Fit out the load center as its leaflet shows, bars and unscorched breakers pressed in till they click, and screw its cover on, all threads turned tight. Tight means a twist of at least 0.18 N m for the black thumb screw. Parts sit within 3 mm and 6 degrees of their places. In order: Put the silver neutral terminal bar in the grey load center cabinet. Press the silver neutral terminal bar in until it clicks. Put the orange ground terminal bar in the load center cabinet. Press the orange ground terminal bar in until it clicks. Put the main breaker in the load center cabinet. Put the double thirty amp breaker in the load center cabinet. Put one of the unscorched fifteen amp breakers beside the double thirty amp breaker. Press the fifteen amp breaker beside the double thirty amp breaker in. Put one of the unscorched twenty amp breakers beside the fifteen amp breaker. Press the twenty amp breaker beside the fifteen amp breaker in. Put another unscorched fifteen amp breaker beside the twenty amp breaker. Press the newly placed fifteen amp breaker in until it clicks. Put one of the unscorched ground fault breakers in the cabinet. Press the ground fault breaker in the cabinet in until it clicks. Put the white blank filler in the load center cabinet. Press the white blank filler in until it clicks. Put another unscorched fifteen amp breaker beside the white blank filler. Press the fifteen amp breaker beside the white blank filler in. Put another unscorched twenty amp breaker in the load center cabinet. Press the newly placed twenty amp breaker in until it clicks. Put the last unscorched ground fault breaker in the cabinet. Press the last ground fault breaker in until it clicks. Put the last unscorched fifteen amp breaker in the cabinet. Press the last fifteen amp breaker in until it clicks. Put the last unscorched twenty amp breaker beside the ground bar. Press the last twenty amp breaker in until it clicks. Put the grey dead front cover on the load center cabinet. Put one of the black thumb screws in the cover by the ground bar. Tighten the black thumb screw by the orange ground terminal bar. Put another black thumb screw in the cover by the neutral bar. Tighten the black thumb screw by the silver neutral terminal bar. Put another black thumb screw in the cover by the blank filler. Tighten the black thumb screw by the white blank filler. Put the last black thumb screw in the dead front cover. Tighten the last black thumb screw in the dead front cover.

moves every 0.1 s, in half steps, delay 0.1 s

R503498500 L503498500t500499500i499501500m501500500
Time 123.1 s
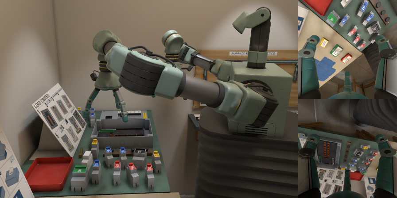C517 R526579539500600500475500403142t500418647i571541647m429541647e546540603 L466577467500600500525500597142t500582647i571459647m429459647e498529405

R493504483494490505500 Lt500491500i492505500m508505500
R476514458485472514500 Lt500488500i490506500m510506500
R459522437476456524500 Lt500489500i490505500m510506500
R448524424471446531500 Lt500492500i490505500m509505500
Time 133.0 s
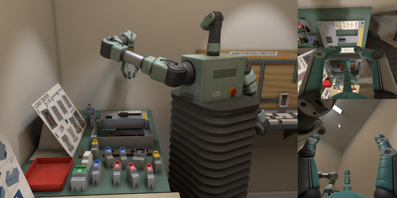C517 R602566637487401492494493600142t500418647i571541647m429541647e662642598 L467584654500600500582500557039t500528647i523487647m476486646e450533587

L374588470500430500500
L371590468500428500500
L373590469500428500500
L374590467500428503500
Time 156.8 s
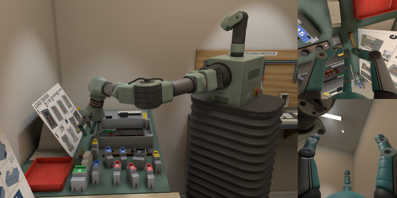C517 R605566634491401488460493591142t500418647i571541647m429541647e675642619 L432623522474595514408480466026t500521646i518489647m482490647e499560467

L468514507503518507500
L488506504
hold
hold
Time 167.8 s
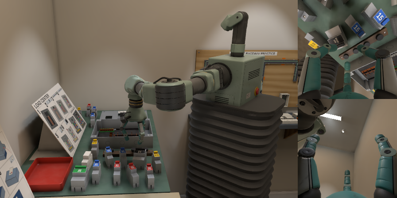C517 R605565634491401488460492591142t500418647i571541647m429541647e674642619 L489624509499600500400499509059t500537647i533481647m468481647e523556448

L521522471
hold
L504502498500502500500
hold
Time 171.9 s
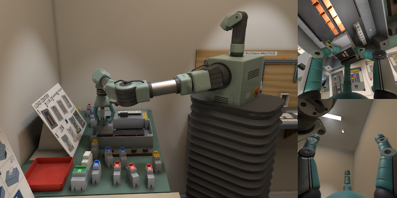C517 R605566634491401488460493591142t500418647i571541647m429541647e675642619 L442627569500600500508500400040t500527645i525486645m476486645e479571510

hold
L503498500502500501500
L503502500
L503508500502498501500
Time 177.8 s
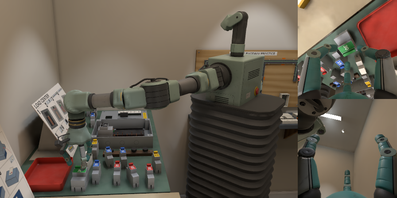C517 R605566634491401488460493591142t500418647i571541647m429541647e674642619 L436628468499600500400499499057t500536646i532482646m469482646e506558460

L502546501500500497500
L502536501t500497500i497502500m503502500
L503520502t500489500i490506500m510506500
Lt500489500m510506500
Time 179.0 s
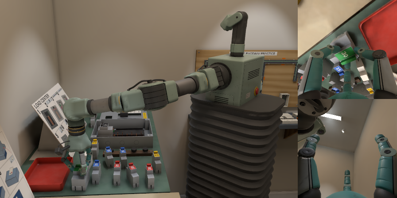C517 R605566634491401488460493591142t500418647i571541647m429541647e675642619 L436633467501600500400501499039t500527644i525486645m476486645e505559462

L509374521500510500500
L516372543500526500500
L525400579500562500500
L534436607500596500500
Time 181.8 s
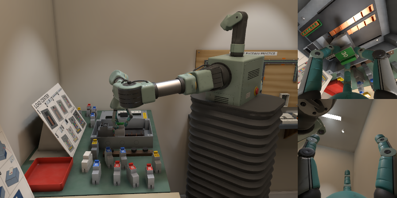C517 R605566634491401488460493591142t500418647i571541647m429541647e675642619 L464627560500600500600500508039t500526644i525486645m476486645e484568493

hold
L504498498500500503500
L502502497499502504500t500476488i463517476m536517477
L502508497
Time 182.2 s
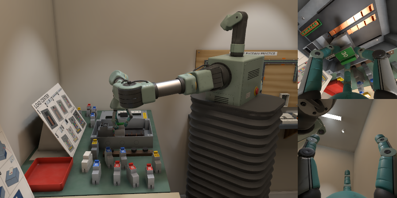C517 R605566634491401488460493591142t500418647i571541647m429541647e675642619 L464627560500600500600500508039t500526644i525486645m476486645e484568492

L504514498
L504518498
L503518500
L502520501
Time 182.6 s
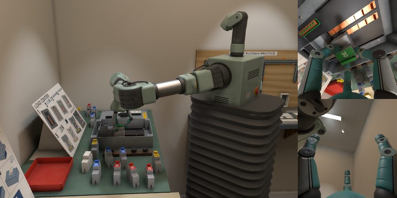C517 R605566634491401488460493591142t500418647i571541647m429541647e675642619 L464630559499600500600501507039t500526644i525486645m476486645e484569492

L504522501
L504528501
L503530500
L503530500500500500500
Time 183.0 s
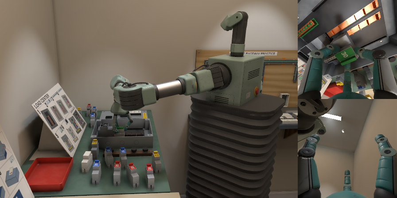C517 R605566634491401488460492591142t500418647i571541647m429541647e675642619 L464633560498600500600502507039t500526644i525485645m476486645e484570492

Lt500476488i466520478m534520478
L501528498
hold
hold
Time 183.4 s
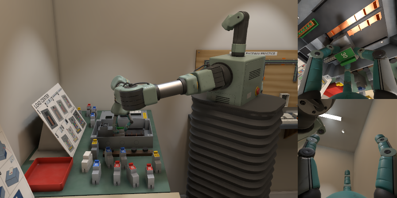C517 R606566634491401488460492591142t500418647i571541647m429541647e674642620 L464633560497600501600503507038t500525643i525487645m476487644e485571492

L501510498
L501496498t500482493i473515486m527515486
L501494498t500494498i490506497m510505497
Lt500501500i501500500m500499500
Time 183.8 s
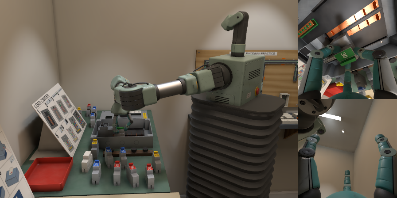C517 R605566635491401488460493591142t500418647i571541647m429541647e674642620 L464633560498600500600502507039t500526644i525487645m475487645e484570492

Lt500501500i501499500m499499500
Lt500502500i502498500m498498500
hold
Lt500501499
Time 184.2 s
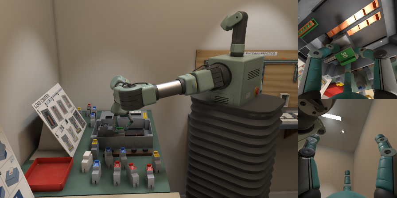C517 R605566634491401488460493591142t500418647i571541647m429541647e675642619 L464633560498600500600502507045t500529644i528485645m472485645e484570492

hold
L503494500
L503482500
L503466500
L502444501
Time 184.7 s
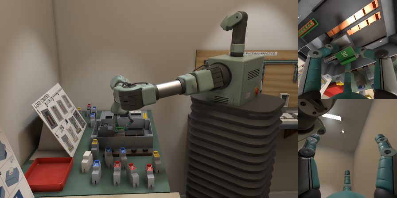C517 R605566634491401488460493591142t500418647i571541647m429541647e675642619 L464632559498600500600502507046t500529643i528485645m472485645e484570492

L503428500
L502430501t500503502i501499500m498499500
L503442500t500505503i502498501m497498501
L503464500m497498501
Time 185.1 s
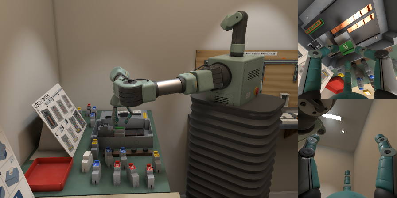C517 R605566634491401488460493591142t500418647i571541647m429541647e675642619 L464621559498600500600502507048t500531644i529484645m471485645e484566492

Lt500503501i502498501m498498501
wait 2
Lt500501500
hold
B504501495
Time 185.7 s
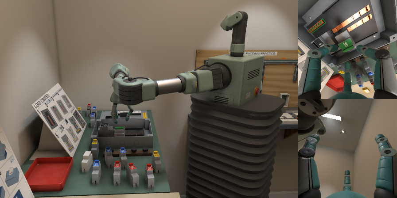C517 R605566634491401488460493591142t500418647i571541647m429541647e675642619 L464618559498600500600502507055t500535646i531482647m469483646e484564492

B514505481
B527509465
B533510457
B531509461
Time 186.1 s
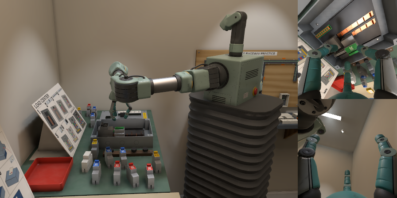C517 R604565637490401488466492594142t500418647i571541647m429541647e670642618 L458617572498600501600502500055t500536646i531482647m469483647e469564508

L499500504 B520506475
hold
hold
hold
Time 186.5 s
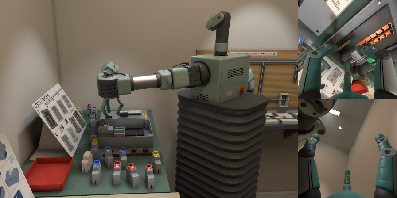C517 R598566643489401490472493596142t500418647i571541647m429541647e668642617 L449620587499600500600501494055t500536646i531482647m469482647e462564516

hold
hold
hold
hold
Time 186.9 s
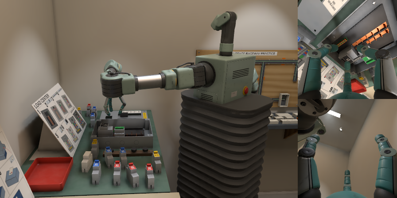C517 R601566641489401489472493596142t500418647i571541647m429541647e668642617 L451618585498600500600502494055t500536646i531482647m469482647e462564516

hold
hold
hold
hold
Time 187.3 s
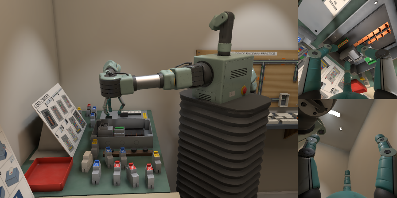C517 R601566641489401489472492596142t500418647i571541647m429541647e668642617 L451618585498600500600502494055t500536646i531482647m469482647e462564516

hold
L488500514500492500500t500497501i496502500m504502500
L473502528500478500500t500496500
L450504550500442500500t500496500i496503500m504502500
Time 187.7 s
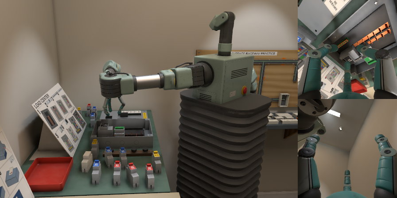C517 R601566641489401489472493596142t500418647i571541647m429541647e668642617 L450618586498600500600502495054t500535646i530483647m470483647e462564516

L433508568500404500500t500495500i496503500m504502500
L421510577500372500500
L419512580500358500500t500496499i495503498m505503498
L418512582500352500500t500489496i485508494m515509494
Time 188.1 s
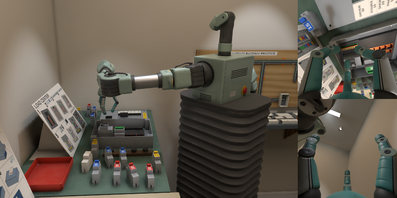C517 R601566641489401489472493596142t500418647i571541647m429541647e668642617 L440620596499600499592501540042t500529647i525486647m475485646e460567529

L419512580502352501500t500496499i495502499m504503499
L420514578502356501500t500493498i491505497m508505497
L424518573502366501500t500506502i508495503m492495503
L437524561502398501500t500506502e520496617
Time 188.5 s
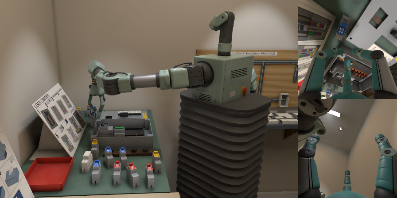C517 R601566641489401489472493596142t500418647i571541647m429541647e668642617 L426623609501600499529501596023t500522644i516491644m483491644e460570549

L453528545500436503500
L474520526500468503500
L489508512
hold
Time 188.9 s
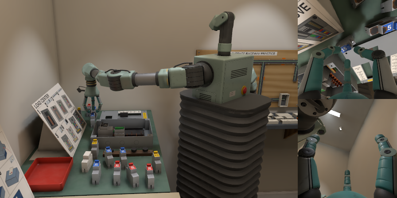C517 R601566641489401489472493596142t500418647i571541647m429541647e668642617 L416628619501600500481501598039t500527646i524486646m476486646e463569566

L501496498500500503500
hold
R503498500
hold
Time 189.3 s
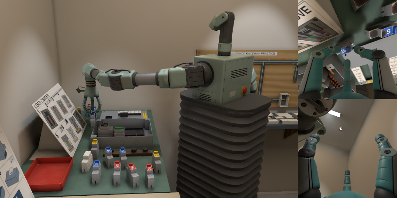C517 R601566641489401489472493596142t500418647i571541647m429541647e668642617 L416628619500600500481500598039t500528646i524486646m476486646e463569566

L503504500
L502520497
L502534497
L502536497
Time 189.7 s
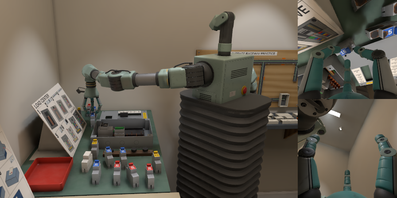C517 R601566641489401489472493596142t500418647i571541647m429541647e668642617 L416630619500600500481500598039t500528646i524486646m476486646e463570566

L504528498t500493500i495503500m505503500
Lt500489500i491506500m509505500
Lt500489500i490506500m509505500
Lt500499499i498501499m502501499
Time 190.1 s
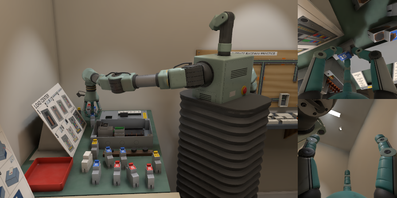C517 R601566641489401489472493596142t500418647i571541647m429541647e668642617 L416635619500600500481500598026t500520647i519489647m481489646e464573567

Lt500496497i493504496m507504496
Lt500490494i486508491m514508491
L503488500t500487494i483509490m517509491
L503472500t500489494
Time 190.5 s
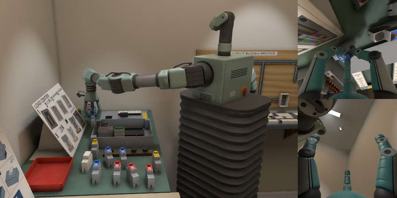C517 R601566641489401489472493596142t500418647i571541647m429541647e668642617 L416635618500600500481500598022t500518645i517491645m483491645e464573567

L503442500t500489495m515508492
L504408498i484508492
L512384489502490501500
L534378473502468501500
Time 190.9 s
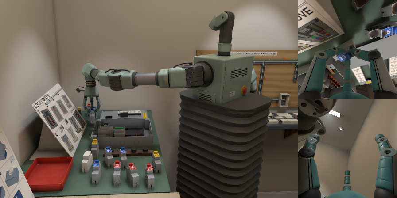C517 R601566641489401489472493596142t500418647i571541647m429541647e668642617 L415625618500600500481500598022t500518645i517491645m483491645e463569566

L555396450502442501500
L571430435504412501500e483502392
L580462424506390502500
L585484421505374503500
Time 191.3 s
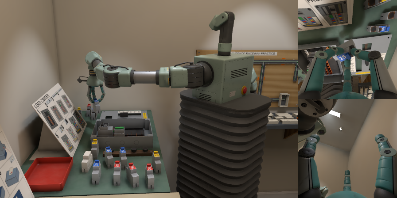C517 R601565641489401489472492596142t500418647i571541647m429541647e668642617 L426609609498600502440497580022t500518645i517491645m483491645e459564547

L588494420504364505500
L591498420504360505500
L593498421503360507500e511540425
L590498421501364506500e512530435
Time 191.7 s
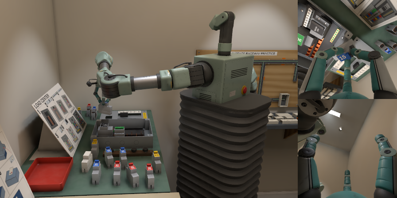C517 R601566641489401489472493596142t500418647i571541647m429541647e668642617 L438609597493600502403493524022t500518645i517491645m483491645e460569533

L586498426499366504500e510510444
L583498427497368505500e508488447
L585498425497368505500e509474450
L586498423495366504500e509468445
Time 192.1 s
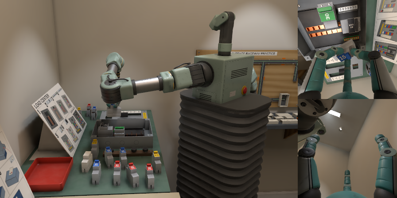C517 R601565641489401489472492596142t500418647i571541647m429541647e668642617 L452608584490599495415489449022t500518645i517491645m483491645e461572522

L586498423495366504500e511472446
L589502419494370501500e515476447
L597508412493378500500e521484432
L577536422494408498500t500490496m516507492e524498434
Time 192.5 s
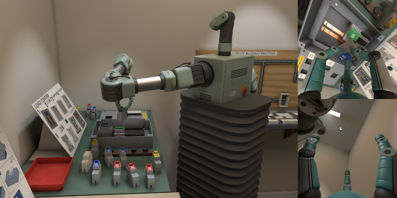C517 R601566641489401489472493596142t500418647i571541647m429541647e668642617 L469609569497599486483485403022t500518645i517491645m483491645e464566509

L546568445496444499500
L516584470498474499500
L499574487
L495546497t500490495i483507491
